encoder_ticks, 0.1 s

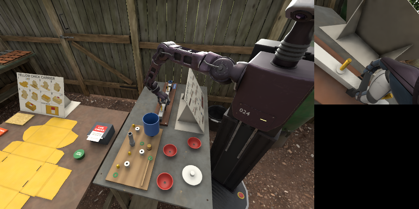R joints 34 97 -117 72 -28 61 -8, 16 -530 83, 1 -1 -100, -48 88 -1, 47, tips 12 9 104, 21 68 105, 5 68 105, -9 36 47, -18 35 43. Torso joints 733. Base. Camera 622 4 758, -54 -54 -65, -69 73 -3
2438,3155,715,2867,1730,2741,1957,47,12,9,104,21,68,105,5,68,105,-9,36,47,-18,35,43,733,0,0,2048

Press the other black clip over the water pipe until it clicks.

2435,3141,705,2853,1746,2737,1946,32,14,33,100,20,56,103,5,57,103,-9,35,47,-18,34,44,733,0,0,2048
